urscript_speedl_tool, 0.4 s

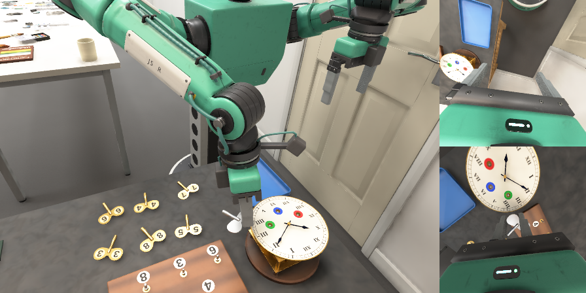R 67 415 344, 16 98 -13, 5 -14 -99, 27. L 295 272 578, 0 100 0, 86 0 52, 110. Camera 530, 3 60 80, 100 -4 0

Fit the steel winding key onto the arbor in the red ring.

speedl(in_tool([0.000, -0.001, 0.002, 0.00, 0.00, 0.00]), a=5) # right
rq_move(254) # right
speedl(in_tool([-0.002, 0.000, 0.067, 0.00, 0.00, 0.00]), a=5) # left
rq_move(0) # left
